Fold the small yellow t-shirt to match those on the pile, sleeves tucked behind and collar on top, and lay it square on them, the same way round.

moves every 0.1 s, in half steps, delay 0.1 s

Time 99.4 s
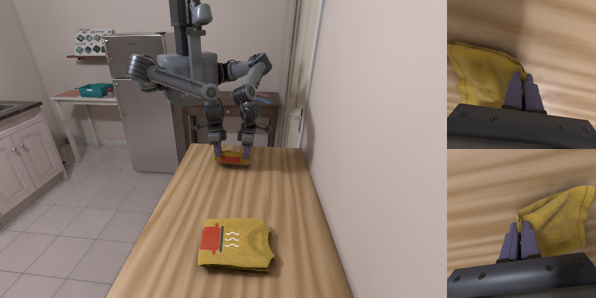C529 R492635488508600502513497599008e416537490 L523635484494600503487502401008e546544552

R503450521495500502500 L503450521495500502500
R502448519495500502500 L503448517493500501500
R500448513493500501500 L502448514494500499500
R501446507493498501500e500462520 L500446509496500500500
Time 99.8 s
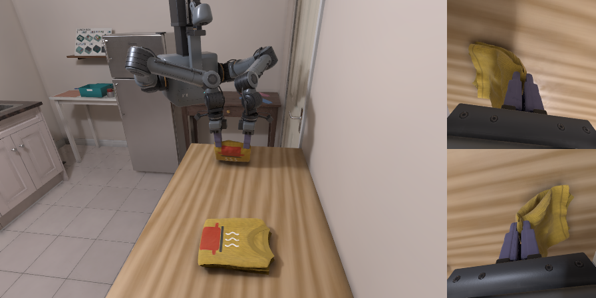C529 R492624492508600497513502599008e416530493 L524624488493600498487497401008e553537559

R502444501493498501500e499460522 L500444504495500502500
R503444497493498501500 L504444502493498501500
R503446497495498502500 L506446501493496501500e505466522
R505450498495496502500 L504450500495496502500e498460523
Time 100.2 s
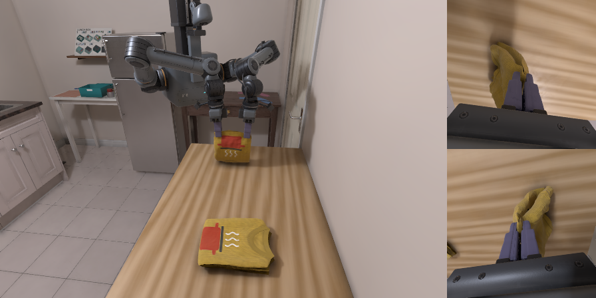C529 R492613492507599492512507599008e416524496 L524613489492600494487493401008e555533563

R506454496493494501500 L506454501496494500500e496462522
R508460488493492501500 L510460498496492500500e499472517
R511464481496488500500 L512464492496488500500
R516466470496484500500 L516466490496482500500
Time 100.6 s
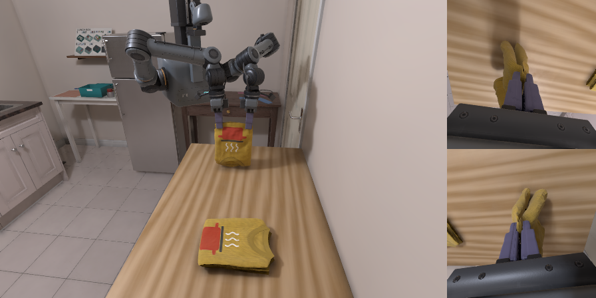C529 R494603491507599488507511599008e416518500 L526603489492599489492489401008e554525567

R517470464496480500500 L517470486496480500500
R518474460496478500500 L518474484496478500500
R520478456496476500500 L516478483496478498500e488486503
R519482458496478498500 L516482483498478499500e481482502
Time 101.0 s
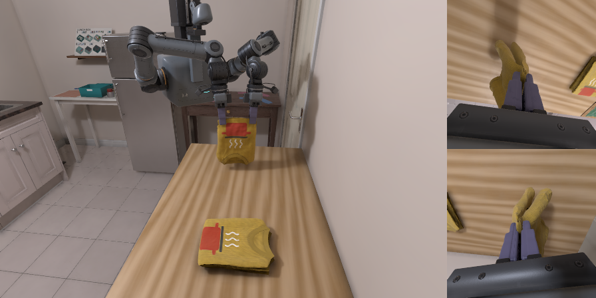C529 R498596483509599486491514599008e419516503 L530596486494599484509485402008e553522569

R517486459496480498500 L515486483498480499500e484488497
R516490461498480499500 L511488481498482499500e488498492
R516490461498482499500 L509492480498482499500e487502490
R513492462498484499500 L509494480498482499500
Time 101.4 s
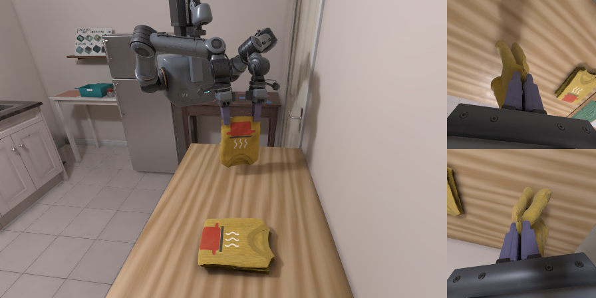C529 R502593475511598486477516596008e422516504 L532593482497598483522484404008e550520568

R512494464498484499500 L507492479500482500500
R510494463498484499500 L506494478500484500500
R510494463498484499500 L506496478498486499500
R511496466500486500500 L505496480498486499500
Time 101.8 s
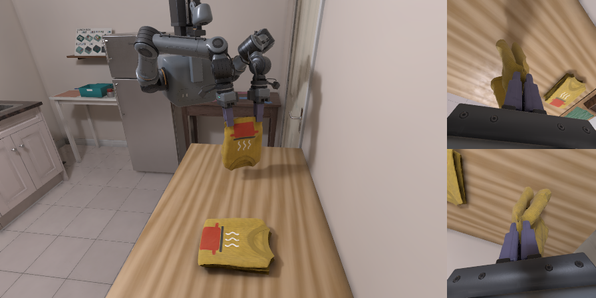C529 R504591466513598487466517593008e425517504 L534591477500598482534483407007e546521564

R511498467500486500500 L505498480498486499500
R510498469498488499500 L504500482500488500500
R505500474498490499500 L505500485500490500500
R504500486 L502498490
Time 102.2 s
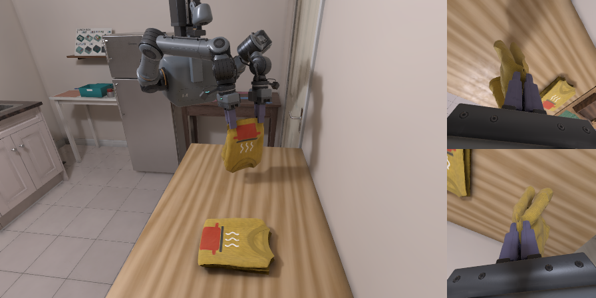C529 R507591459515598488457517589007e430519505 L535591473502598481543482411007e543523561

R503500495 L501498498500498500500
R501500498500498500500
hold
hold
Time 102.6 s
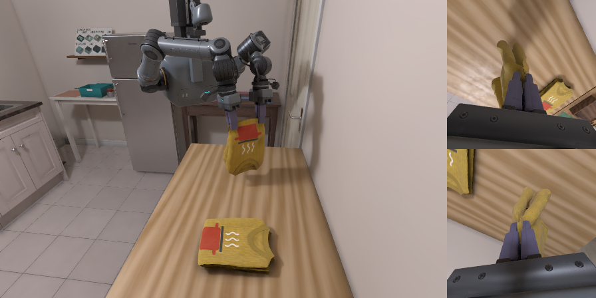C529 R507591457515598488454518587007e431519505 L535591472502598481545482413007e541523560

hold
hold
hold
hold
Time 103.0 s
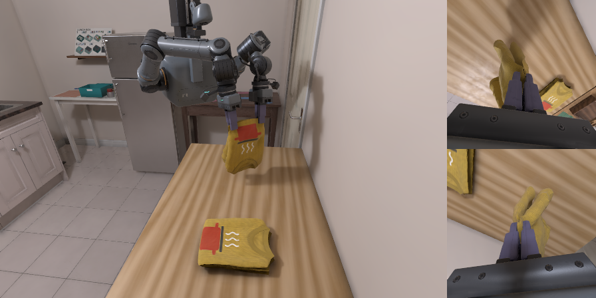C529 R507591457515598488454518587007e431519505 L535591472502598481545482413007e541523560

hold
hold
hold
hold
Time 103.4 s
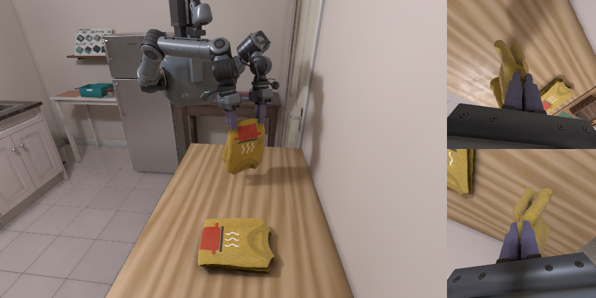C529 R507591457515598488454518587007e431519505 L535591472502598481545482413007e541523560

hold
B500499501
B501496503
B503491505
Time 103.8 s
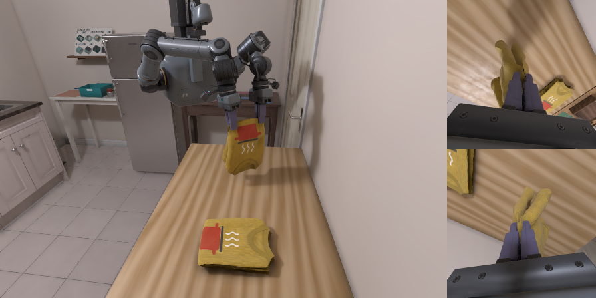C529 R507591457515598488454518587007e431519505 L535591472502598481545482413007e541523560

L499500497 B504486508
B505481512
B506476515
B508472518
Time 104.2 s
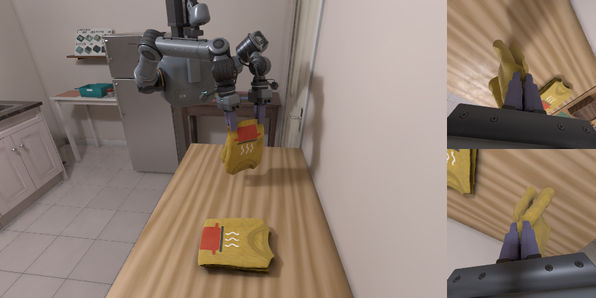C529 R507591455516598489452518586007e429519500 L534591470503598481547482414007e538523558

B509468521
B510464523
B511460525
B512456528
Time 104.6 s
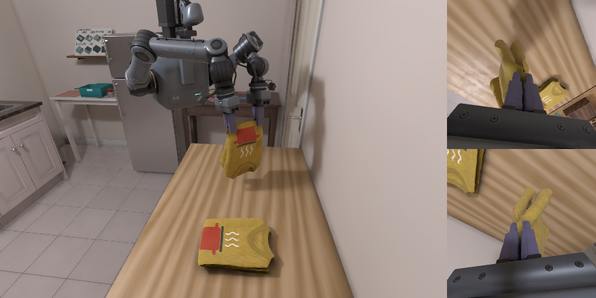C529 R505591449516598490447518583007e425519489 L532591466504598482553482417007e530523554

B514452531
B515449533
B516446535
B517443536
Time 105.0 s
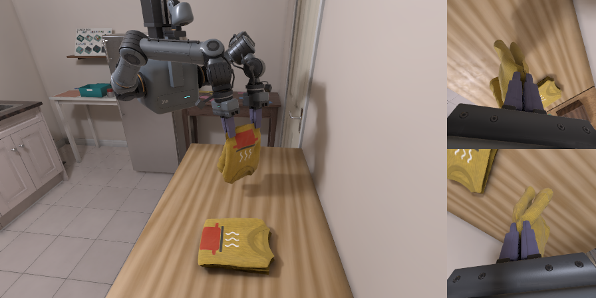C529 R504591439517598491439518577007e421519472 L529591459505598482560482422007e519523546

B518440538
B518438540
B519436541
B520434542
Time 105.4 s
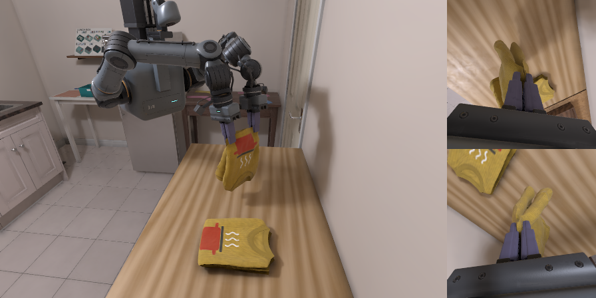C529 R504591427518598493431518570007e417519451 L527591450507598483569482430007e506523535

B520432544
B520431544
B521430544
B522430545
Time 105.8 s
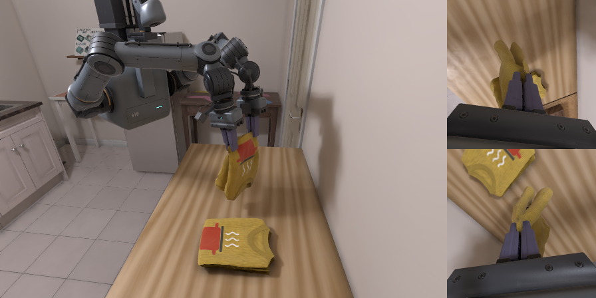C529 R505591414519598496422517560007e416519425 L525591439510598484578482439007e493523521

B522430546
B521430545
B521430545
B521430545
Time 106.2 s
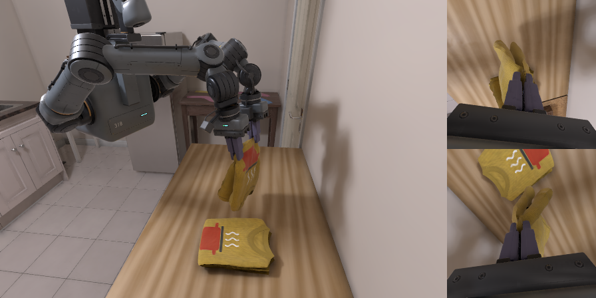C529 R509591400519598498414517548007e419519399 L525591428512598485585482451007e482523505

B521431544
B520432543
B519434542
B519437541
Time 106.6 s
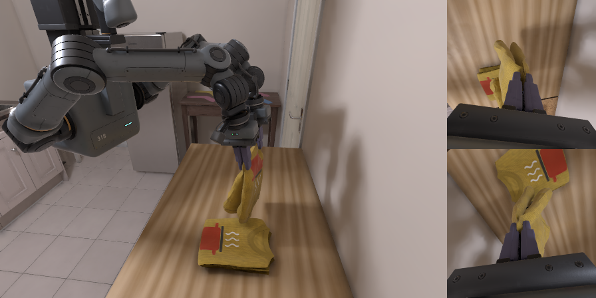C529 R514591387519598501409518536007e425519374 L526591417514598487591482463007e473523487

B518439540
B517441538
B517444536
B516446534
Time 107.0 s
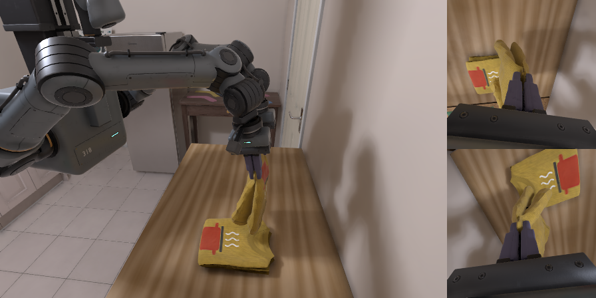C529 R520591377519598503405518525007e434519353 L528591407515598489595482474007e467523471

B515450532
B513453530
R499500502 B512457527
B511461525
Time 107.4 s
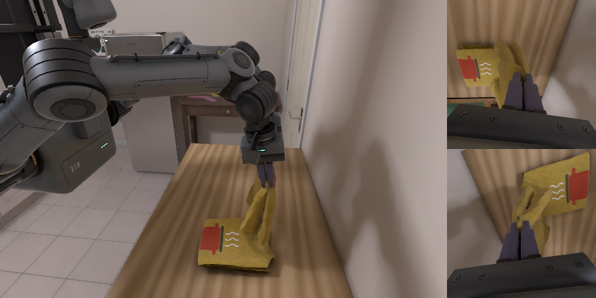C529 R526591368519598505403518515007e443519336 L531591400516598490597482484007e464523457

B510465522
B508469520
B507474517
B506478514
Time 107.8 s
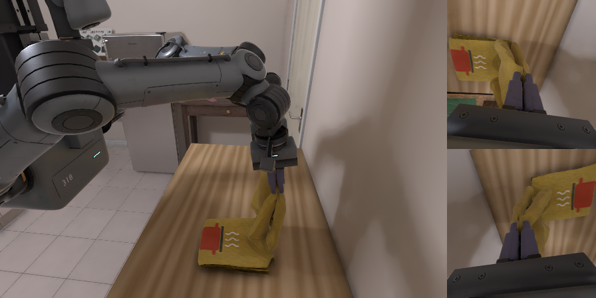C529 R531591362518598507402518508007e451519322 L534591394517598492598482492007e463523445

B505482511
B503487508
B502492505
hold
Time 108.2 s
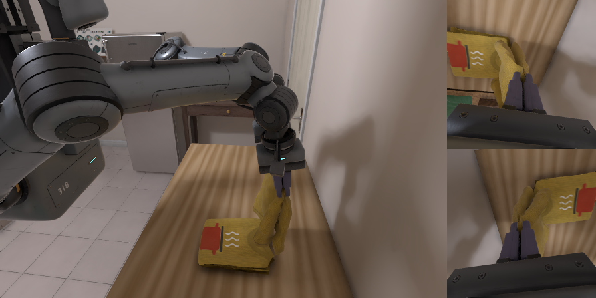C529 R533591360518598507402518505007e454519319 L535591392517598492598482494007e462523441

hold
hold
hold
hold
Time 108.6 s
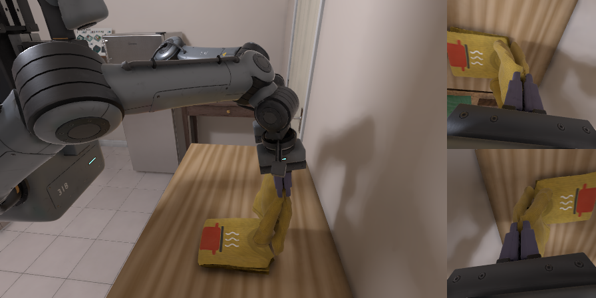C529 R534591360518598507402518504007e454519318 L535591392517598492598482495007e462523441

hold
hold
hold
hold
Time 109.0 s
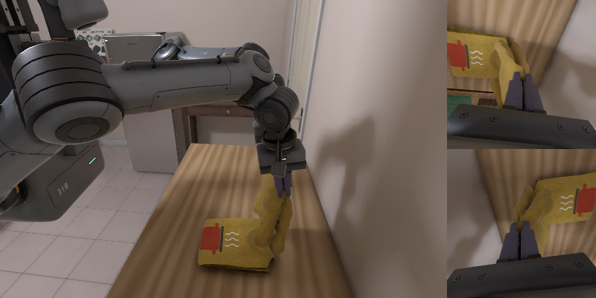C529 R534591360518598507402518504007e454519318 L535591392517598492598482495007e462523441

hold
hold
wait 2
Le495490497
Le488482497
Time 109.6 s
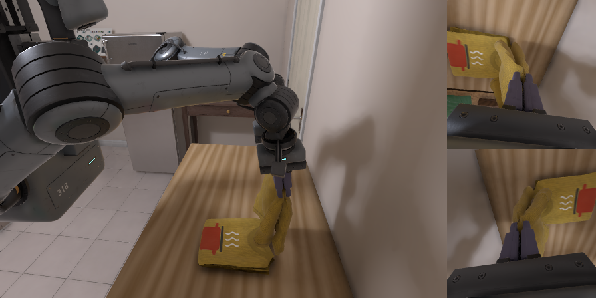C529 R534591360518598507402518504007e454519318 L535591392517598492598482495007e462523441

R503502499 L504500500
R513504495 L515504496
R523504493 L523506493
R526504492 L526506492
